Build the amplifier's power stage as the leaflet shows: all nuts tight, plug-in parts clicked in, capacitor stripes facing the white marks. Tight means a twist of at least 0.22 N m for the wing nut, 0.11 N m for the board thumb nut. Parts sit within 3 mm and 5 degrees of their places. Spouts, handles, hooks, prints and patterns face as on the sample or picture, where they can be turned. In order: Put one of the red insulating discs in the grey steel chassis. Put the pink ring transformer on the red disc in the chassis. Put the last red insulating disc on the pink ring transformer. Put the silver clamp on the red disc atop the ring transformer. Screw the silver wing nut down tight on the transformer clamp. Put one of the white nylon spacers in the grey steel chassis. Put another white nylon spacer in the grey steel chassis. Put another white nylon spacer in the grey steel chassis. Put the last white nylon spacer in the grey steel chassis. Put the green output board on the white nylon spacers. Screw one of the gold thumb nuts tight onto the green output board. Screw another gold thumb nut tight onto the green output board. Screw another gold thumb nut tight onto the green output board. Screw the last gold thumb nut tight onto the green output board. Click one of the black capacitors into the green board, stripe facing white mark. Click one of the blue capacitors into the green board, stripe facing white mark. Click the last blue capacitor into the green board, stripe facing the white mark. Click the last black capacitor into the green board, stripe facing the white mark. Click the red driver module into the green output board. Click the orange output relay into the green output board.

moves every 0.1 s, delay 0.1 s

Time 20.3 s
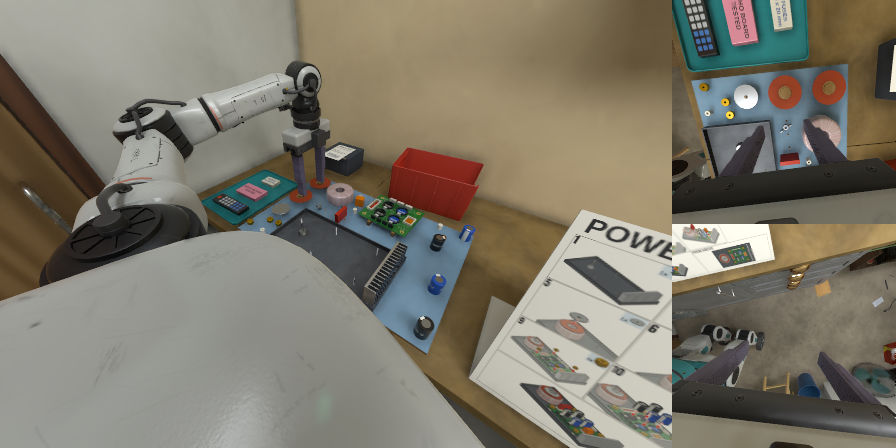C543 R598560166500600500553500415128e553507107 L483591385500600502556499583072e423538342 E558542

L493495446498498500500e477503484
L493504451498498500500e480504485
L495513460498498500500e483503486
L497523477e488501490
L499530491e493500495
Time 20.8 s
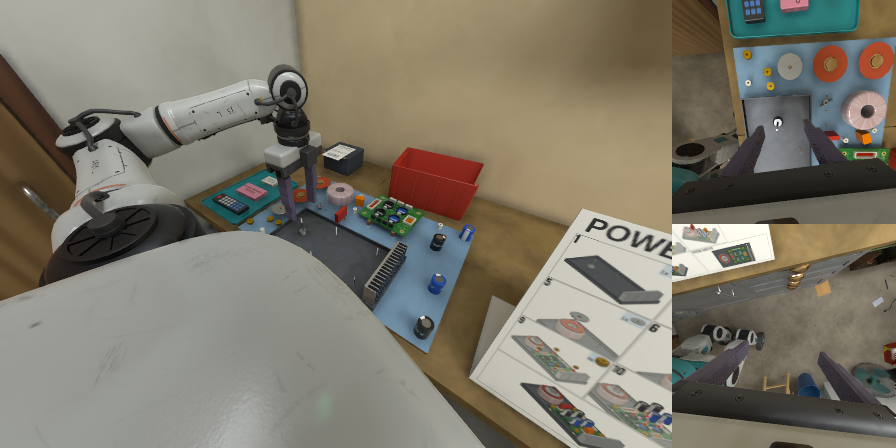C543 R598560166500600500553500415128e553507107 L479591358499600501553499585072e411539332 E558542

L500528498e497499498
L500522500e498499499
L499512500e498500499
hold
hold
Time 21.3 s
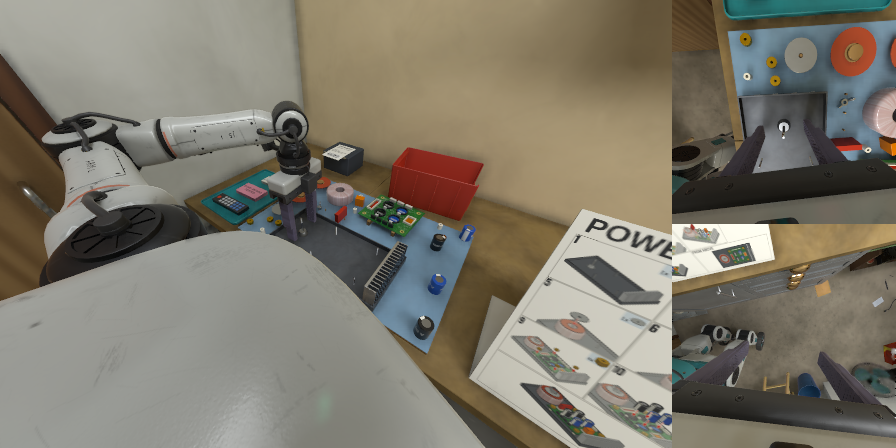C543 R598560166500600500553500415128e553507107 L479604356499600499553501585072e409539330 E558542

L501492502
L501483505500500500504
L502472513500501500500
L503465523500501500508
L504474534500501500500
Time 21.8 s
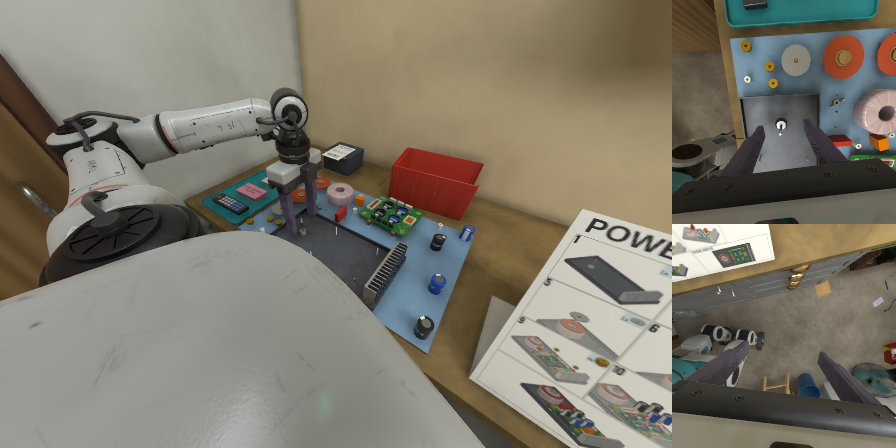C543 R598560166500600500553500415128e553507107 L479596359500600500553500585076e410539332 E558542

L506489544500502500503
L506502549
L506509551501502500503
L506512552502503500500
L507513552
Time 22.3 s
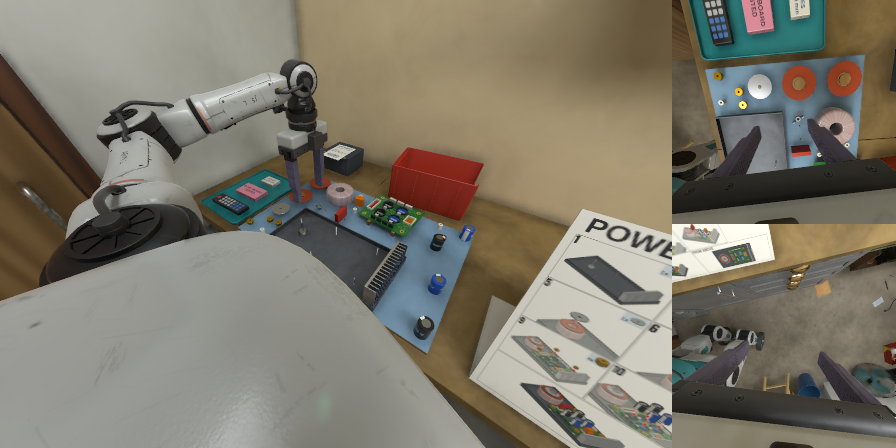C543 R598560166500600500553500415128e553507107 L483591382500600499556501583086e422538341 E558542

L507513552501502500500
L506513551501502501500
Re500500500 L506513548502502501500e540498514
L506512545502502500500
L504511533
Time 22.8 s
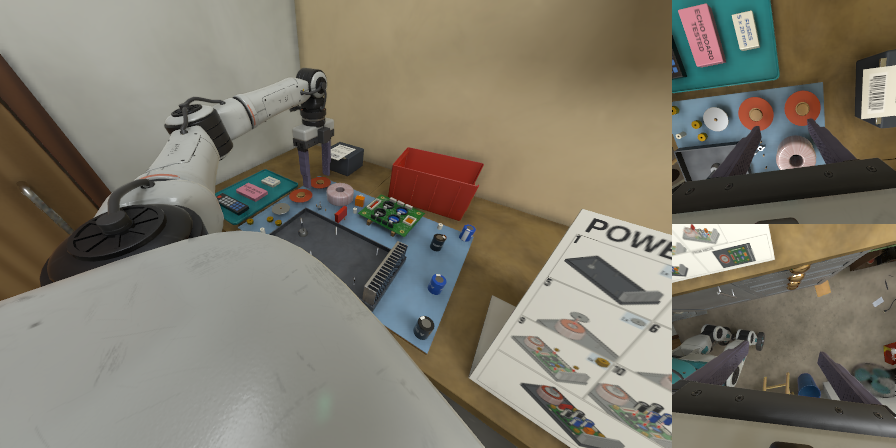C543 R598560166500600500553500415128e553507107 L487598409500600498559502581086e443539350 E558542

L501514518
L499511508
hold
L500500501501501500500
hold
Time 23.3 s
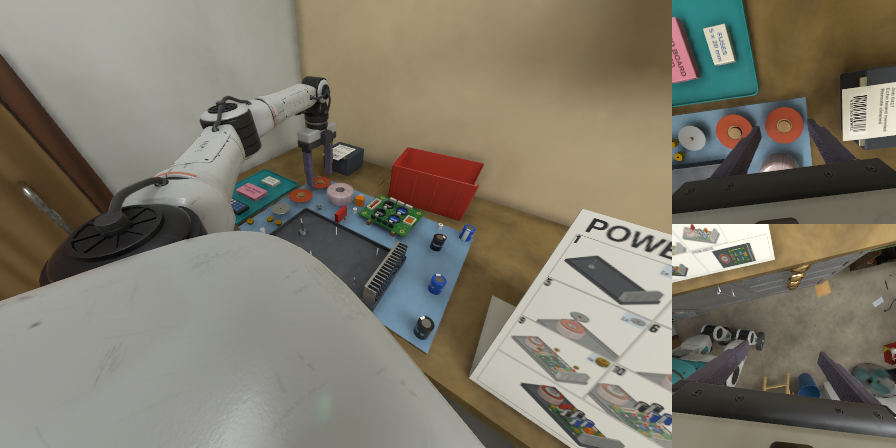C543 R598560166500600500553500415128e553507107 L488603419500600499560501580086e453539352 E558542

hold
L500505500
L501510500
L501511500
L500509500
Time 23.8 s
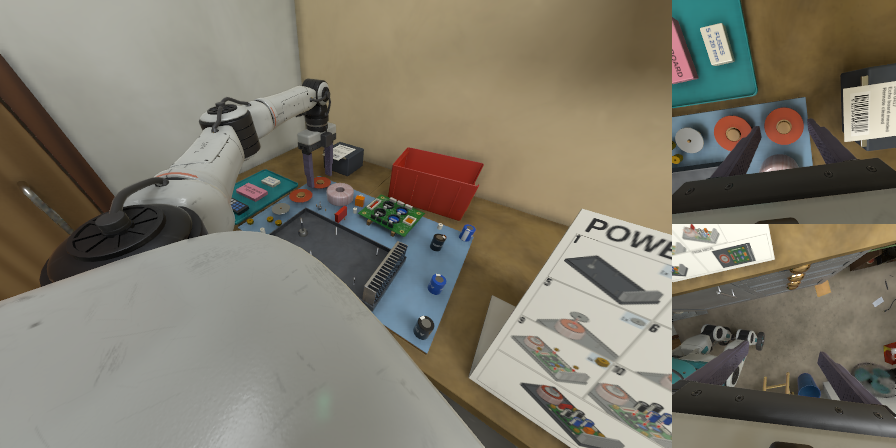C543 R598560166500600500553500415128e553507107 L488605419500600500561500579086e453540352 E558542

L500505500
hold
hold
L500500500500500500486
hold
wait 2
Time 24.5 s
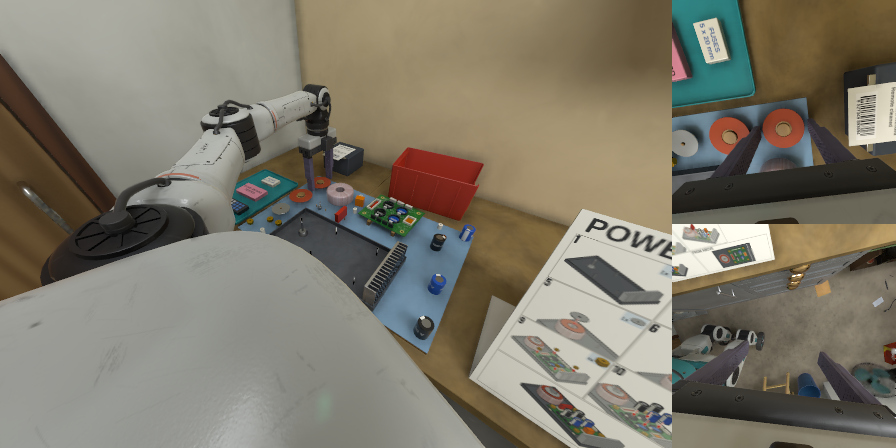C543 R598560166500600500553500415128e553507107 L488607419500600500561500579086e453541352 E558542

hold
hold
hold
hold
hold
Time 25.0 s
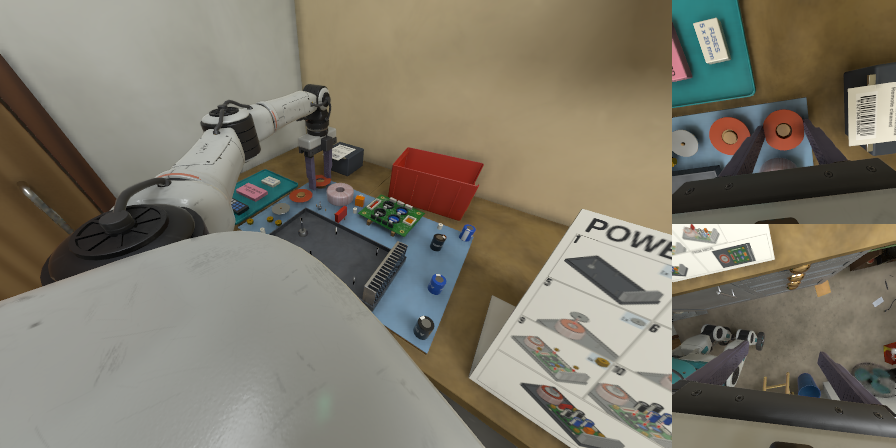C543 R598560166500600500553500415128e553507107 L488607419500600500561500579072e453541352 E558542

hold
hold
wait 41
L500493500
L500486500
L500480500
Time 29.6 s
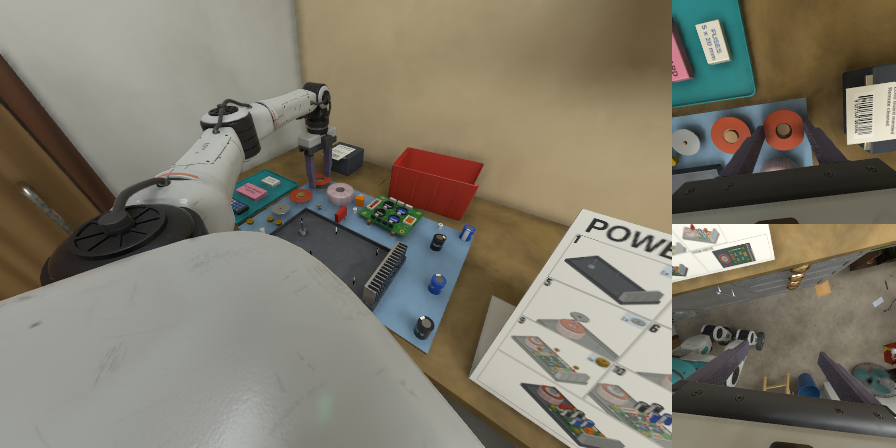C543 R598560166500600500553500415128e553507107 L488606419500600500561500579072e453540352 E558542

L500477500
L500479500
L500484500
L500491500
hold
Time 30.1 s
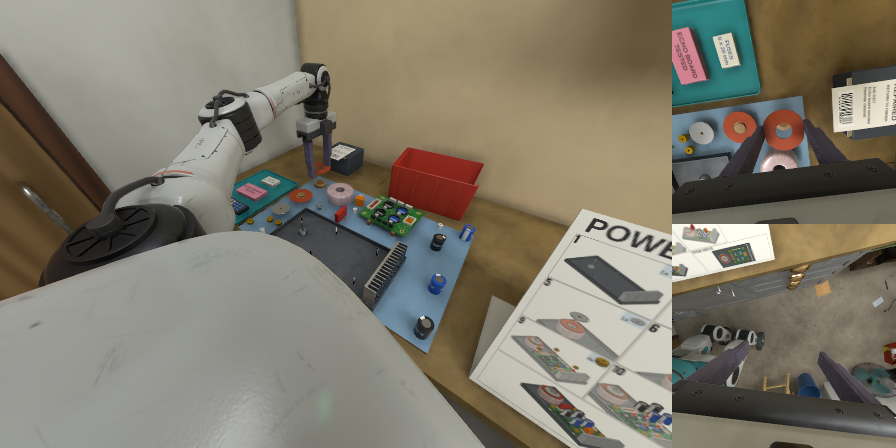C543 R598560166500600500553500415128e553507107 L488595419500600500561500580072e454537352 E558542

hold
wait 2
L500499493500499500500
L499498484
L495496471500499500500
L494494460500498500500
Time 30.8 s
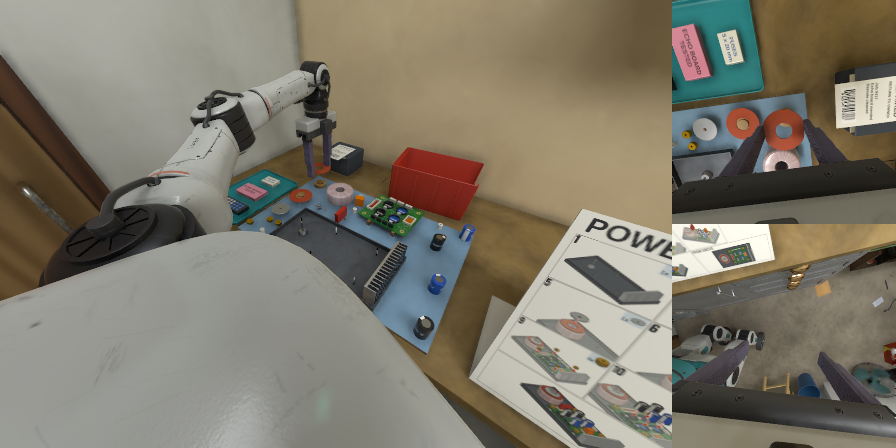C543 R598560166500600500553500415128e553507107 L488594415500600500560500580072e449537351 E558542

L494493453
L494494450499498500500
L493494449499497500500
L493493449
L494493450498498500500
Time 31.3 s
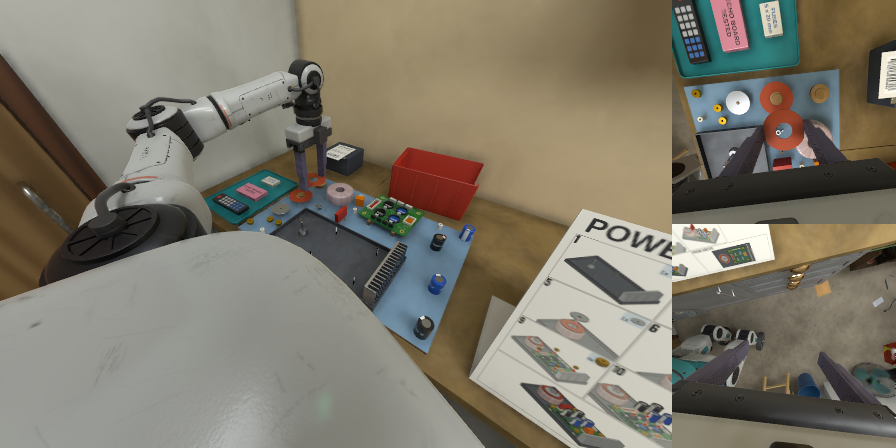C543 R598560166500600500553500415128e553507107 L484591391499600502557499582072e427538344 E558542

L494494450498498500500
L493496449498498500500
L494499451499498500500
L495508461499498500500e483504487
L497517472e487504489
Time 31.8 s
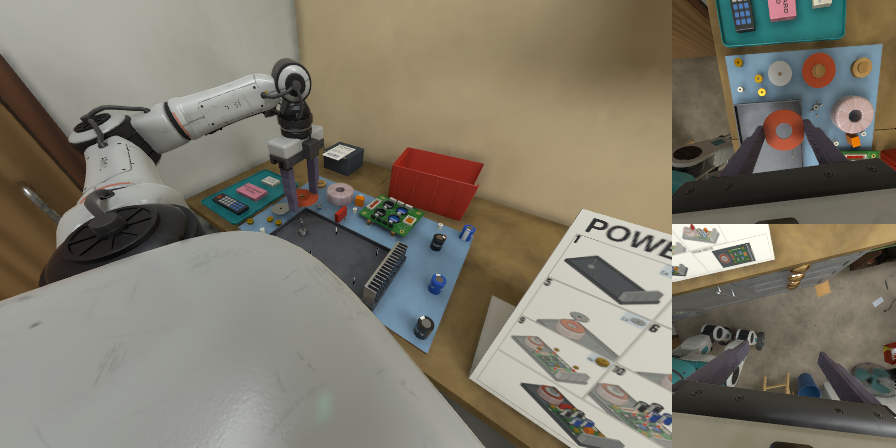C543 R598560166500600500553500415128e553507107 L480589364499600501554499584072e413539334 E558542

Re500501499 L499525486e492502492
L500528496e495499496
L500524500e497499498
L500518500e498500499
L500510500
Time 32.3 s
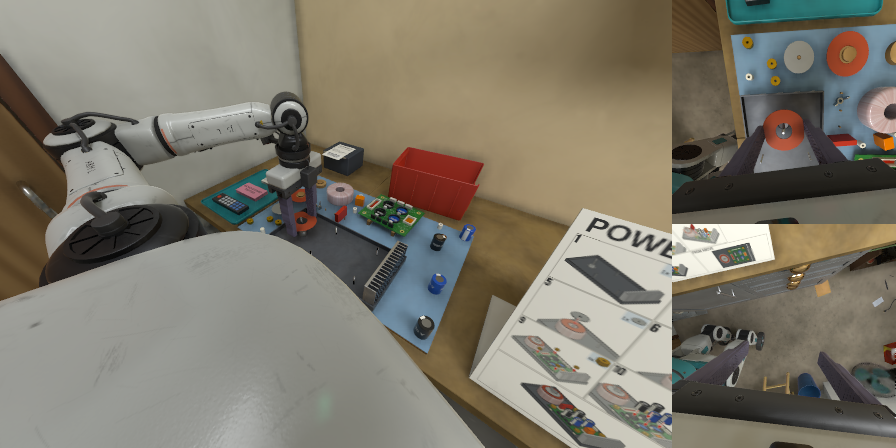C543 R598560166500600500553500415128e553507107 L479601356499600500553500585072e409539331 E558542

hold
hold
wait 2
L500500500500499499500
L500505500
L500510500
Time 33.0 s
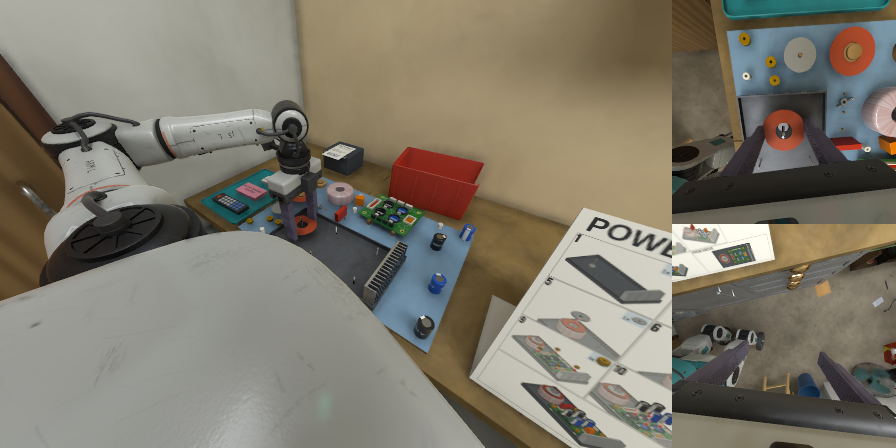C543 R598560166500600500553500415128e553507107 L479603356500600500553500585072e409539330 E558542

L499510500
L500507500
L500504500
hold
L500500500
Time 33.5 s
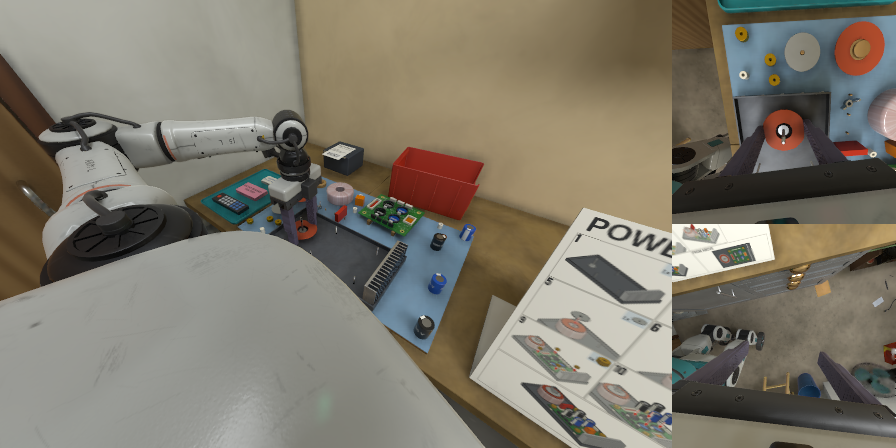C543 R598560166500600500553500415128e553507107 L479607356500600500552500585072e409539330 E558542

hold
L500500500500500500508
hold
hold
hold
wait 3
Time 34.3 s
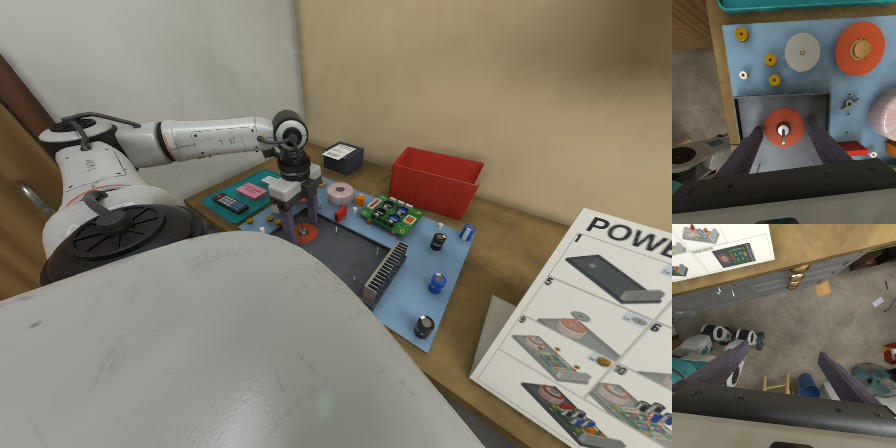C543 R598560166500600500553500415128e553507107 L479607356500600500552500585080e409539330 E558542

hold
L500492500
L501483501500500500504
L504472506500499500500
L508464514500497500511
L514465524500495500500
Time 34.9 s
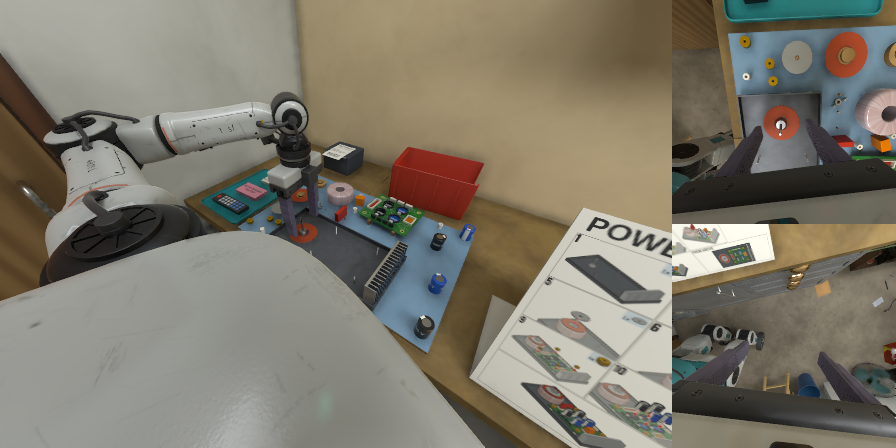C543 R598560166500600500553500415128e553507107 L480598358500600500551500586080e410539331 E558542

L519472532500494500515
L524487539500492501500
L527500544500491501516
L527508546501490500500
L527510547501490500500e538497518
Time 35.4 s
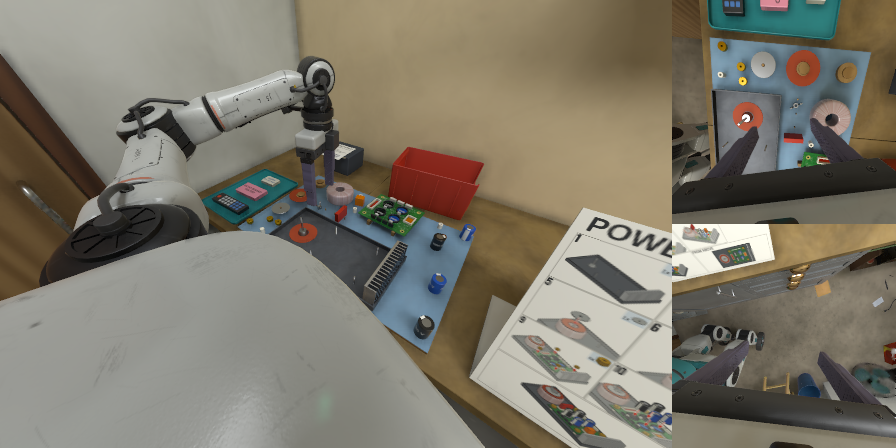C543 R598560166500600500553500415128e553507107 L493589378500600499539501592096e426538343 E558542

Re500497500 L526510545501491500500e540495516
L524511542502492500500
L517512530502494500500
L508513515
L502509506502499500500
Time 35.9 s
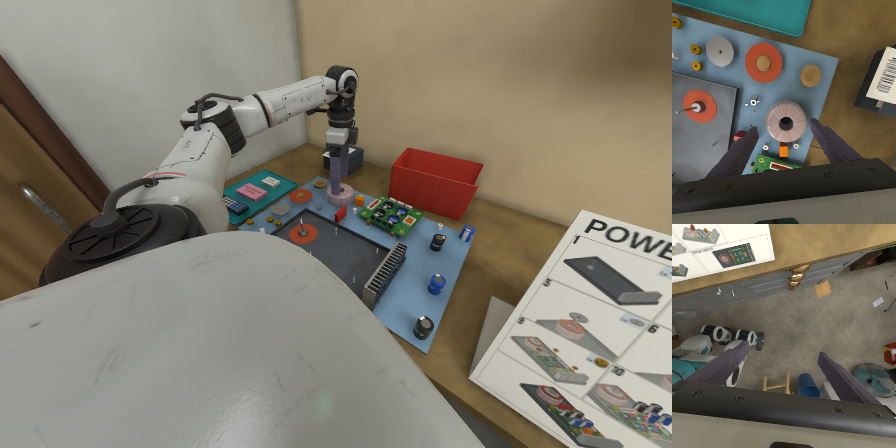C543 R598561166500600500553500415128e553507107 L505595397500600499525501597096e446538351 E558542

hold
hold
hold
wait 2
L499501500
hold
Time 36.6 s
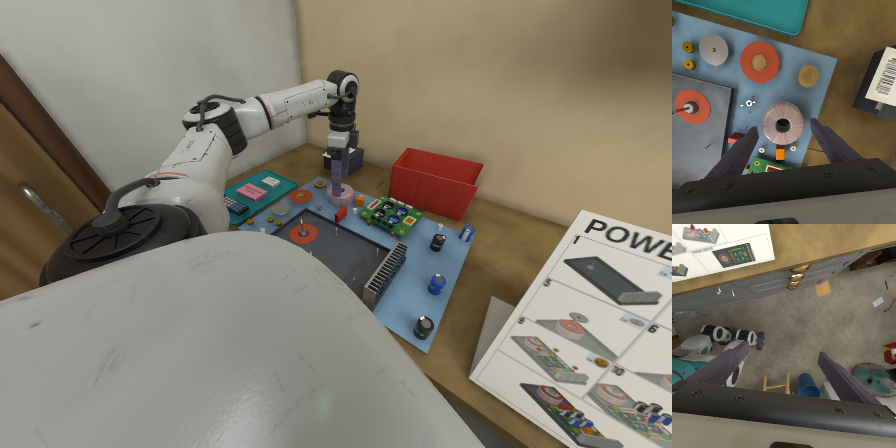C543 R598561166500600500553500415128e553507107 L505597398500600500524500597096e447539351 E558542

hold
hold
L500503500
L500507499
L500516499
L500524500
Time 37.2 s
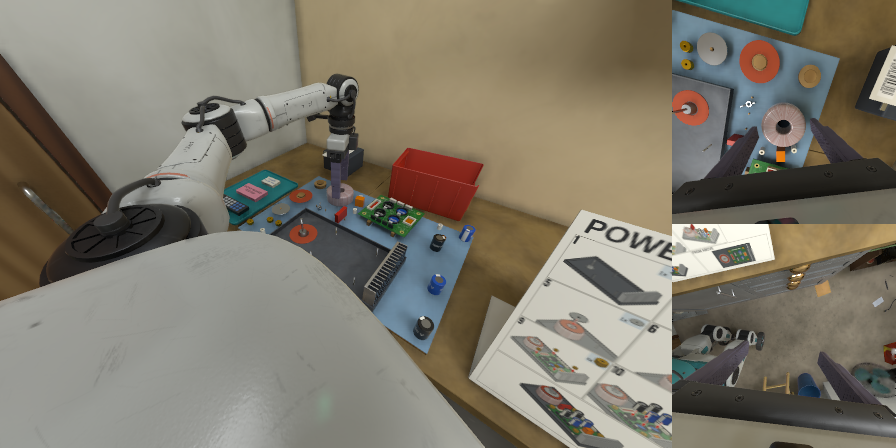C543 R598561166500600500553500415128e553507107 L505599398499600500524500597096e447539351 E558542

L499522500
L500514500499500499500
L500506500
hold
hold
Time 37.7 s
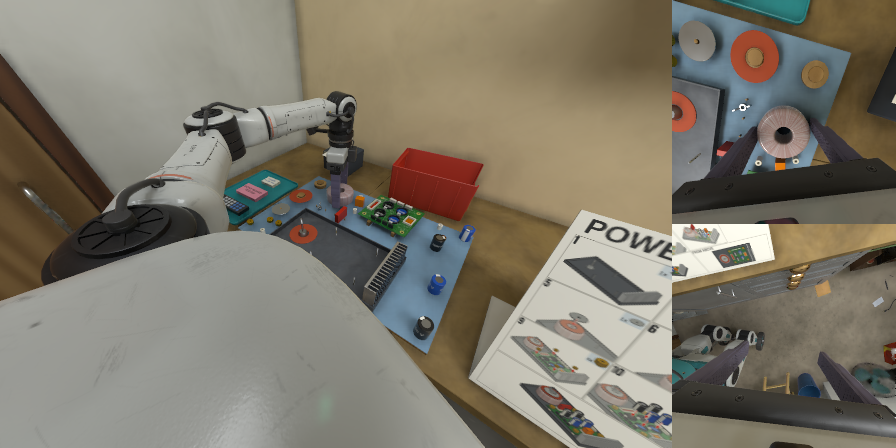C543 R598561166500600500553500415128e553507107 L505608398500600499524501597096e446541351 E558542

L500500500501500500460
L500500500501500500460
L500500500500500500460
hold
hold
L500500500500500500490
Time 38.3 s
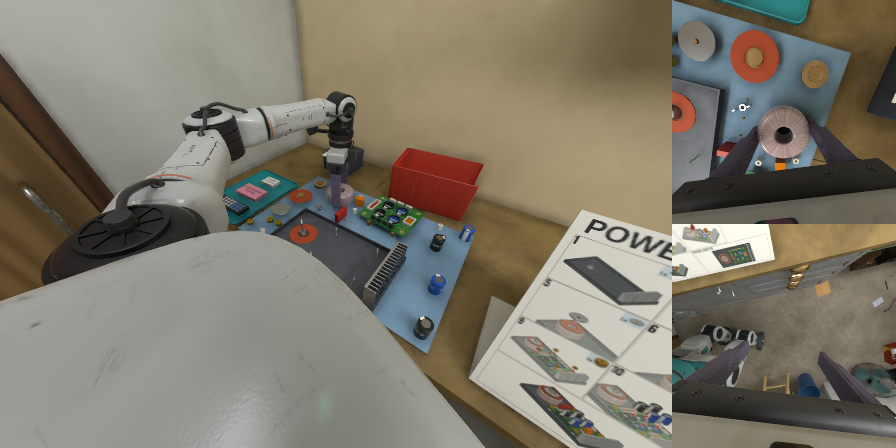C543 R598561166500600500553500415128e553507107 L505608398500600500525500597086e446541351 E558542

L500500500500500500490
L500500500500500500490
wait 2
L500493500
L499485499500499500500
L496473491500496500500
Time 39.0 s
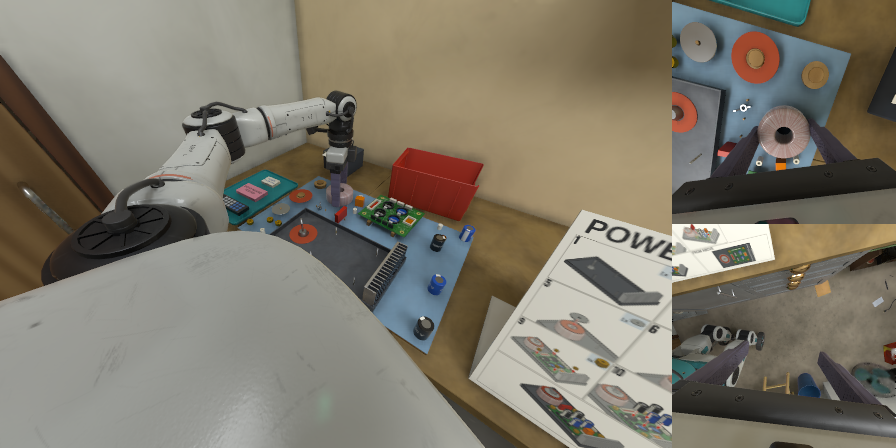C543 R598560165500600500553500415128e553507107 L504607398500600500524500597086e446541350 E558542

L489466479500493500500
L481465468500489499500
L476470460500486499500
L474477456500484500500
L474481454499484500500
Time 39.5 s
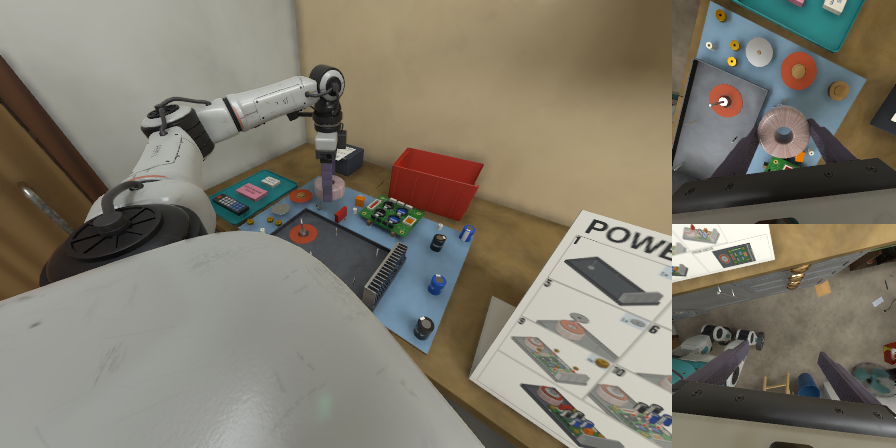C543 R598560165500600500553500415128e553507107 L495592383501600501505499600086e433539346 E558542

L473484453499483500500
L473488454499483500500e467504479
L475497458499485500500e470506478
L480507466499488500500e474505479
Re500500499 L488518479499493501500e484503485
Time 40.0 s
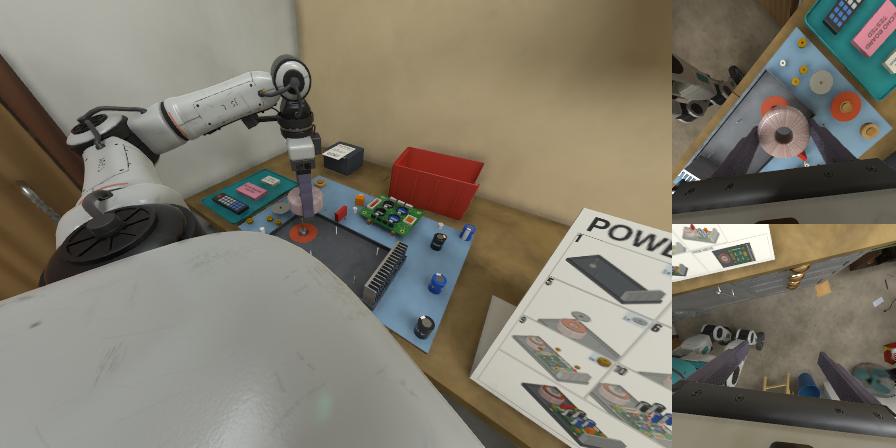C543 R598560166500600500553500415128e553506107 L482587361501600501478499597086e414539335 E558542

L496526492
L500525499
L500519499
L500508499
hold
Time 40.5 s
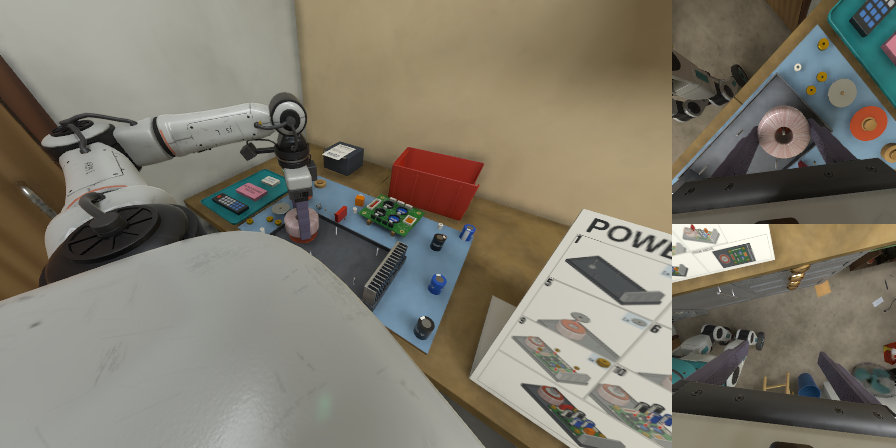C543 R598560165500600500553500415128e553507107 L479600356500600500472500596086e409540330 E558542

hold
hold
hold
hold
L500496499
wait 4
L500498500
L500503500
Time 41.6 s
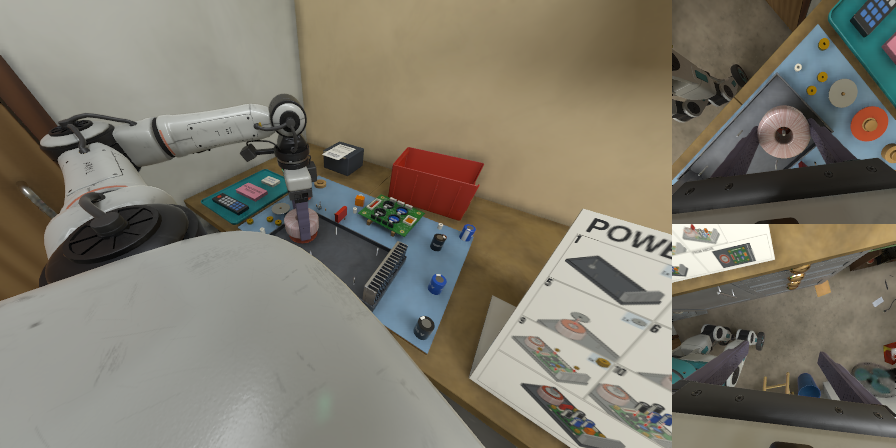C543 R598560166500600500553500415128e553507107 L479600356500600500472500596086e409539330 E558542

L500508500
L500508499
L500505499
L500501500
hold
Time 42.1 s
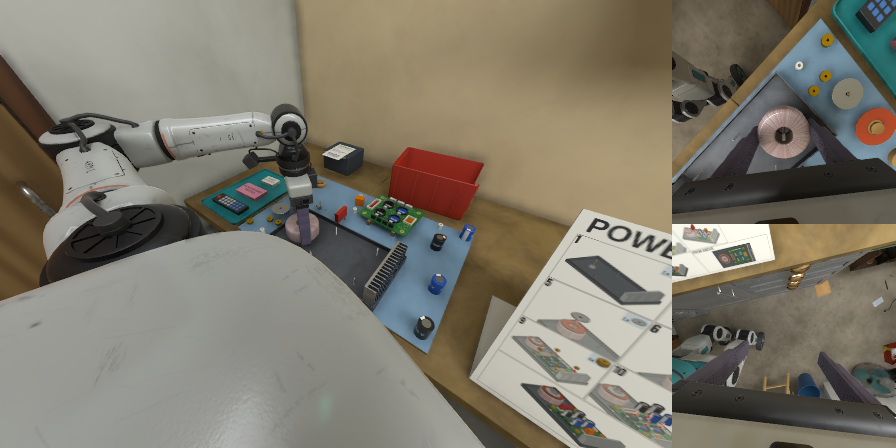C543 R598560166500600500553500415128e553507107 L479605356500600500472500596086e408539330 E558542

hold
L500500499500499500510
hold
L500500499500500500500
hold
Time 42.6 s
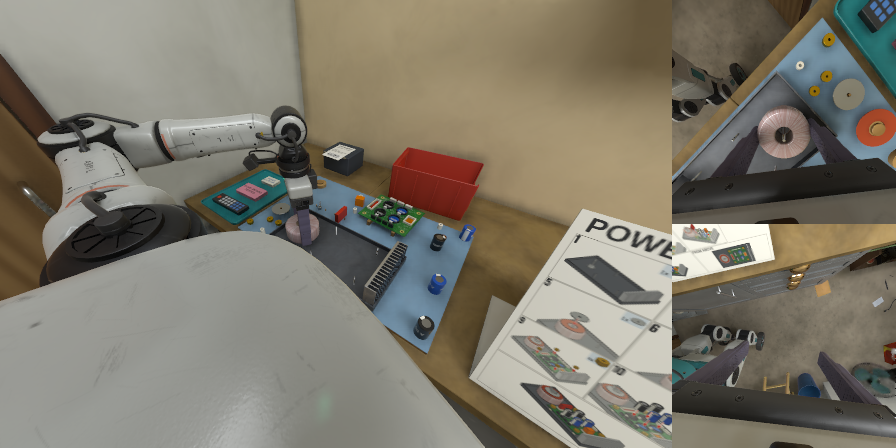C543 R598560166500600500553500415128e553507107 L479605356500600500471500596086e408539330 E558542

L500500500
hold
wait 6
L500494500
L500486500
L500476500
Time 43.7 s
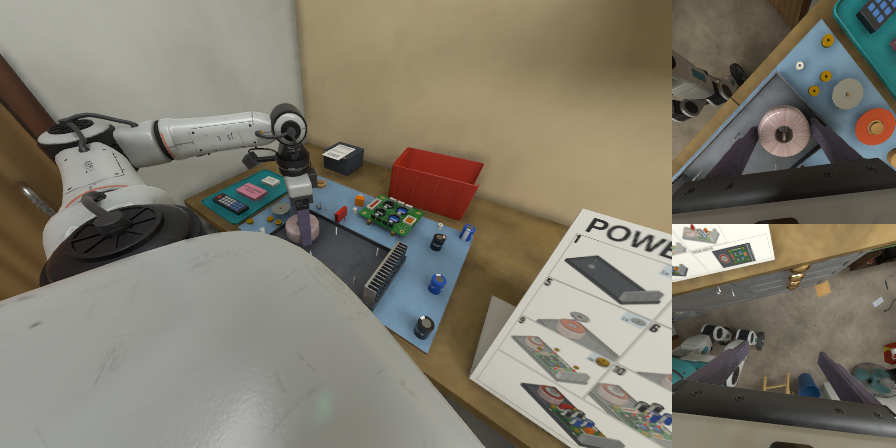C543 R598560166500600500553500415128e553507107 L479603356500600500471500596096e408539330 E558542

L500469502500499500496
L498470511500496500500
L497476522499491500491
L495486532499486500500
L494495539500484500500
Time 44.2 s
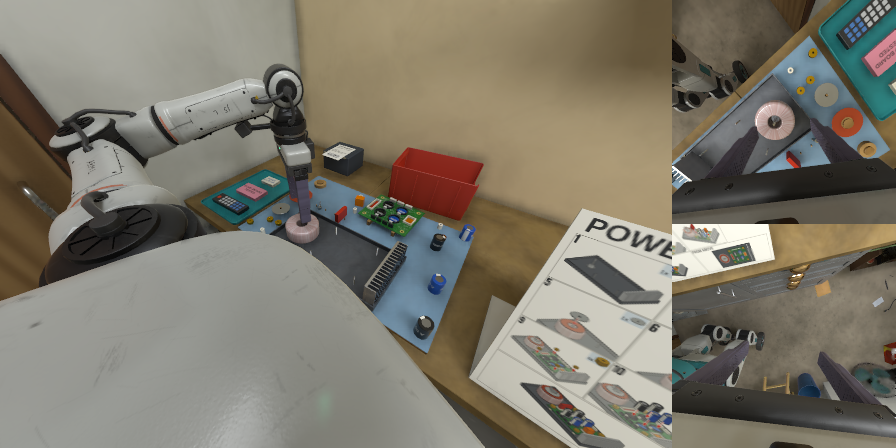C543 R598560166500600500553500415128e553507107 L478590361501600500465500594096e411539332 E558542

L494504541501483501500
L494512542501482501500
L494517542501482500500
L494518542501483500500
L494519541501483500500
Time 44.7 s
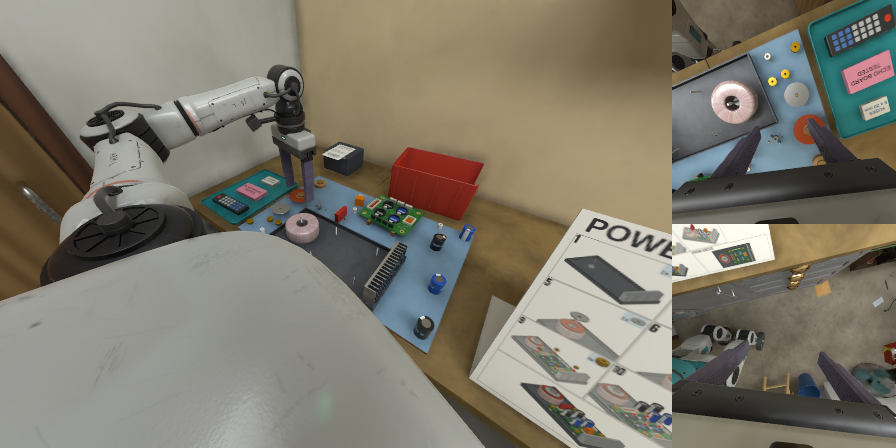C543 R598560166500600500553500415128e553507107 L475593383500600499436501577087e417538337 E558542

L494519538501484500500
L496517525501489500500
L498515512
L499509504502499501500
L500503501
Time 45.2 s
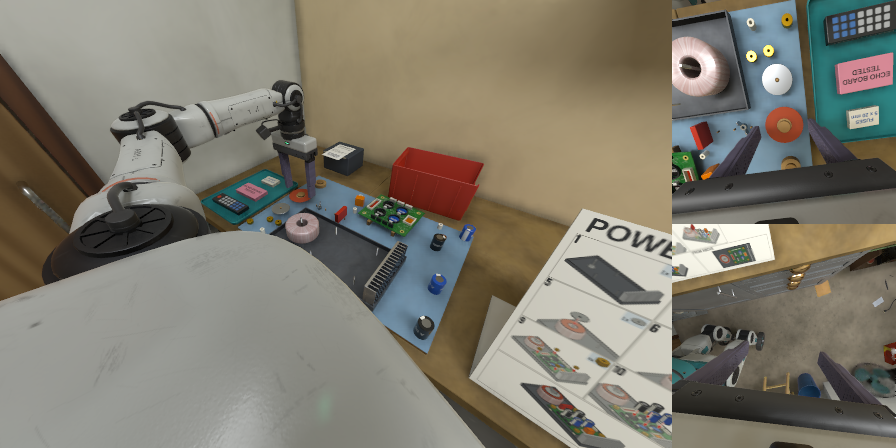C543 R598560166500600500553500415128e553507107 L473603399501600499420501560087e424539342 E558542

hold
L499500500500500500500
L499501500
L500505500
L500509500
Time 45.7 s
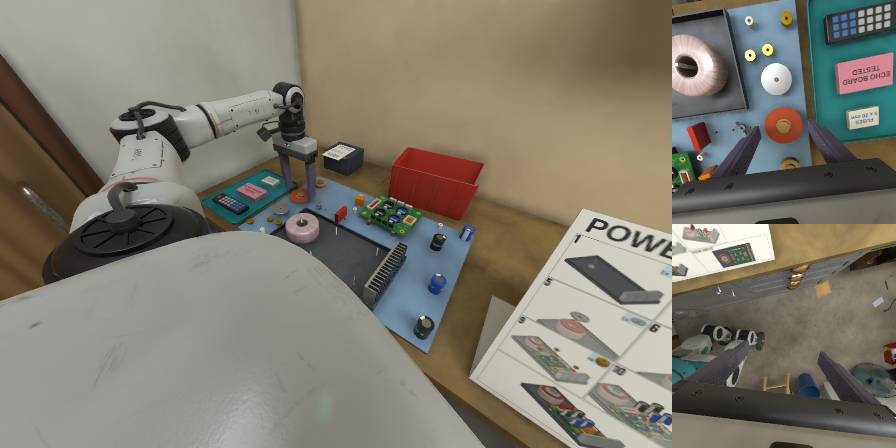C543 R598560166500600500553500415128e553507107 L473603399500600500420500560087e424539342 E558542

L500510500
L500509500
L500505500
hold
hold
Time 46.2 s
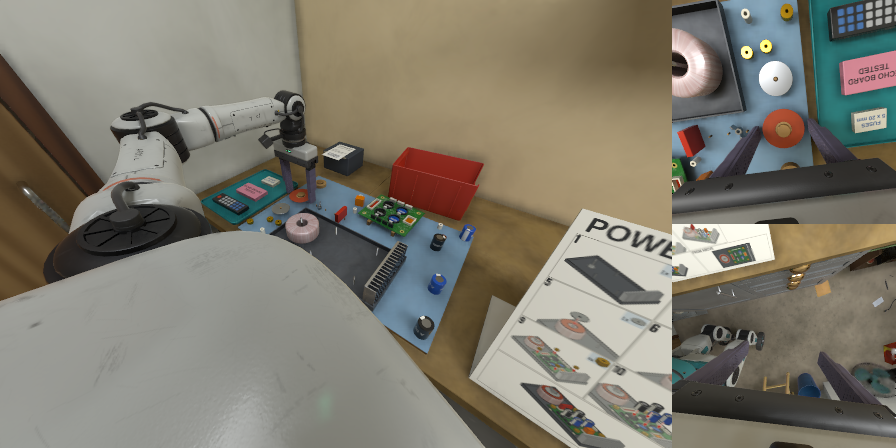C543 R598560166500600500553500415128e553507107 L473607399500600500420500560087e424539342 E558542

L500500500500500500485
hold
hold
hold
hold
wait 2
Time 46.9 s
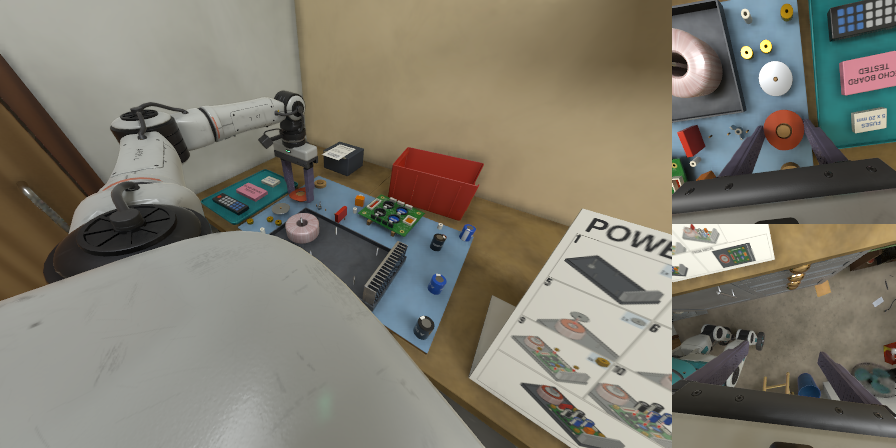C543 R598560166500600500553500415128e553507107 L473607399500600500420500560072e424539342 E558542

hold
hold
hold
hold
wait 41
L500493500
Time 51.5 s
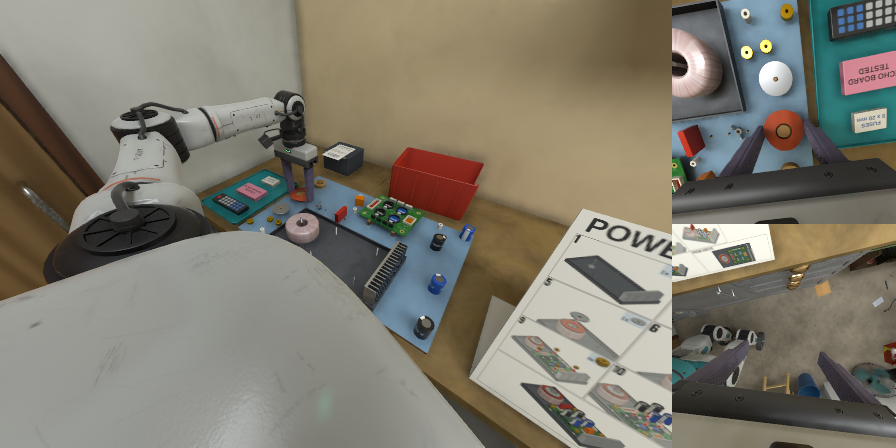C543 R598560166500600500553500415128e553507107 L473607399500600500420500560072e424539342 E558542

L500486500
L500480500
L500477500
L500479500
L500484500
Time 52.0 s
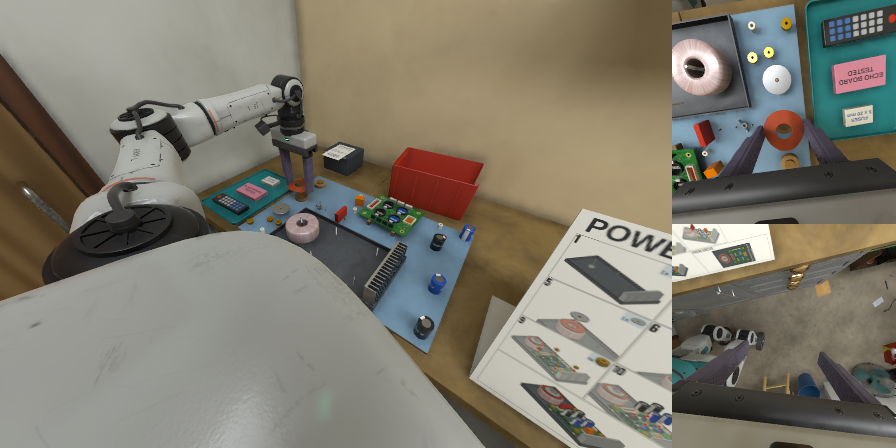C543 R598560166500600500553500415128e553507107 L473599399500600500420500560072e424539342 E558542

L501491500
hold
L500500500
hold
L500500499
L501499493500498500500
L502498485500495500500
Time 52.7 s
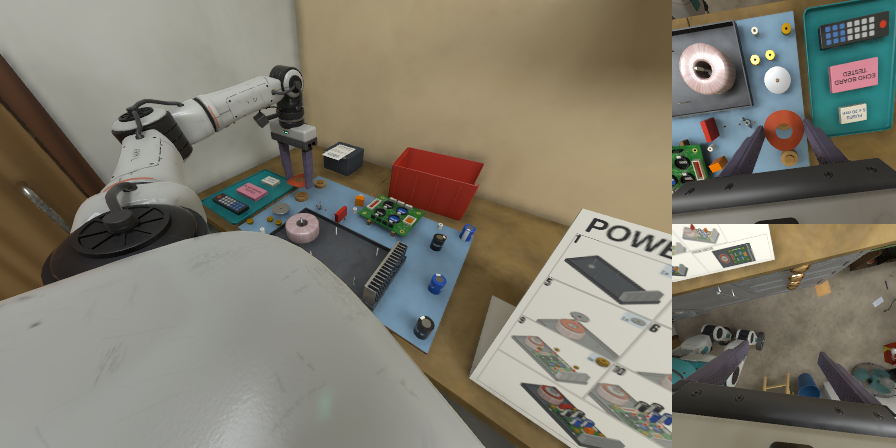C543 R598560166500600500553500415128e553507107 L473595399500600500420500560072e425538342 E558542

L504495472500491500500
L506492461499488500500
L506491454499486499500
L507492452499485499500
L507493451499485500500
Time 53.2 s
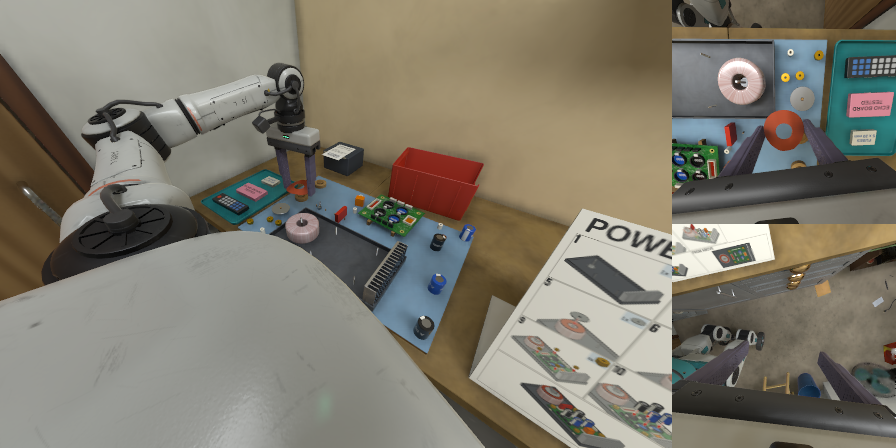C543 R598560166500600500553500415128e553507107 L475592382500600500411500545072e416537337 E558542

L508495451499486500500
L507501456499487500500e489502491
L505508465499489500500
L503514479499494500500
L501515492499498500500
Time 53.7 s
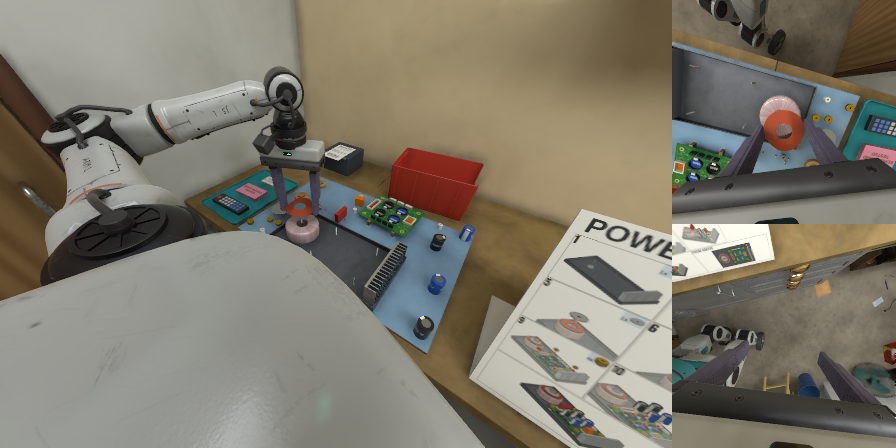C543 R598560166500600500553500415128e553507107 L478591360500600501403500523072e409537331 E558542

L501509498
hold
hold
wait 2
L500501501
L500505501
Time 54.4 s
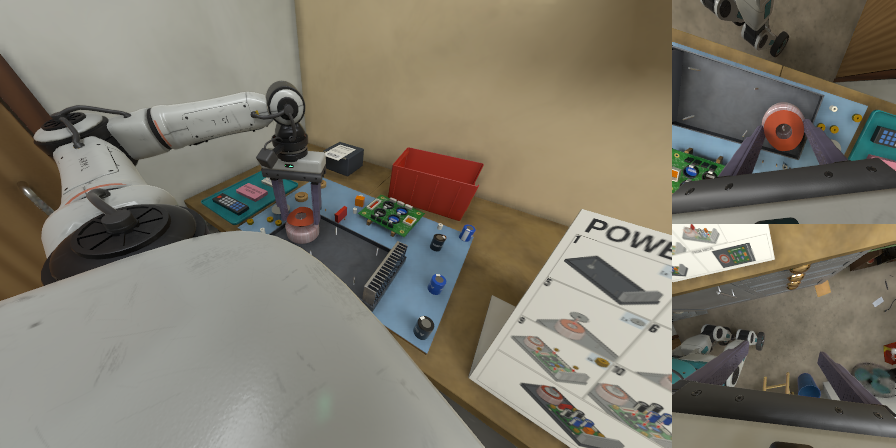C543 R598560166500600500553500415128e553507107 L479595356500600500402500519072e409537330 E558542

L500508500
L500506499
hold
hold
L500500500500499499508
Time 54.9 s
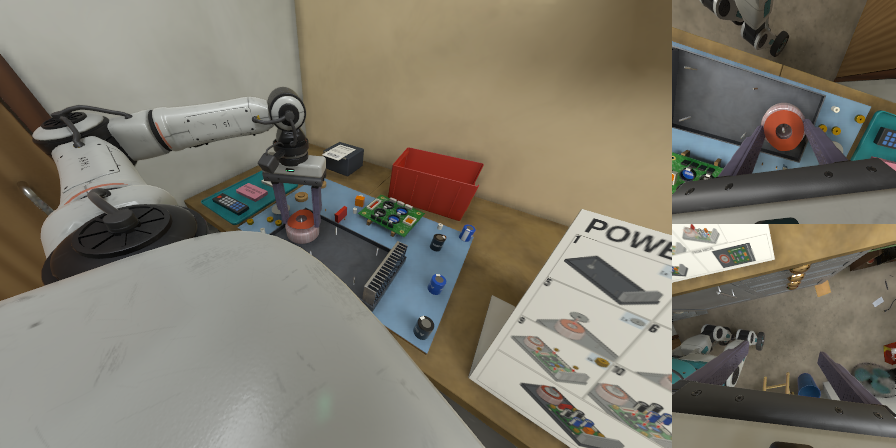C543 R598560166500600500553500415128e553507107 L479598356500600500402500520072e409537330 E558542

hold
L500501500500500500500
hold
hold
hold
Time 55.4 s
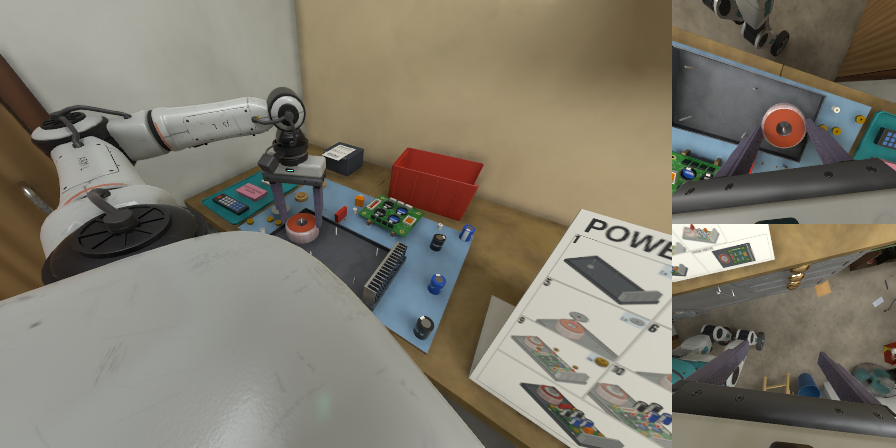C543 R598560166500600500553500415128e553507107 L479598356500600500402500519080e408537330 E558542

L499493501
L498485502500499500495
L493483509500495500500
L488487517499489500488
L482494524499485500500
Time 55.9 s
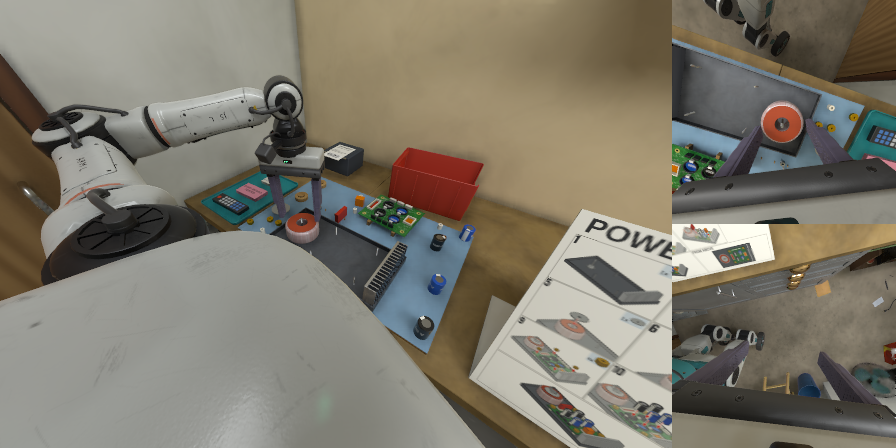C543 R598560166500600500553500415128e553507107 L477593358500600500401500516080e408537330 E558542

L478502528500483500488e495501495
L476508530501482500500e495503495
L477512530501481500500
L478516530501481500500
L479519528500483501500
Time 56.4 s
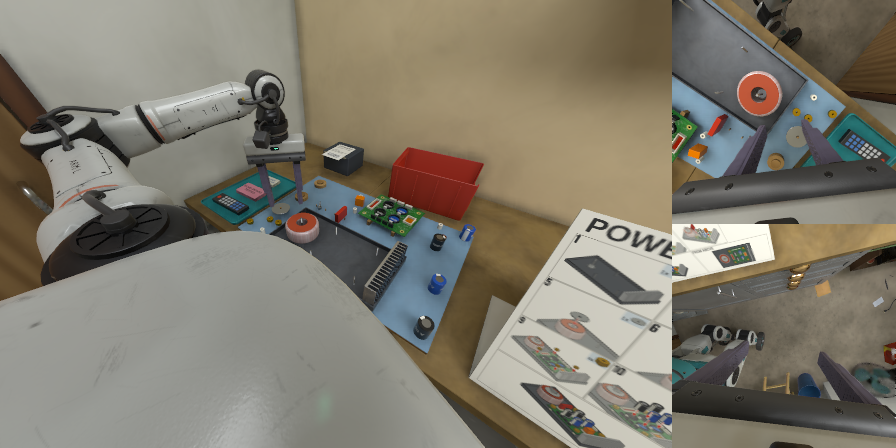C543 R598560166500600500553500415128e553507107 L466594373501600499401501483065e407537328 E558542

L485518519500489500500
L493516509501494500500
L497509503
hold
hold
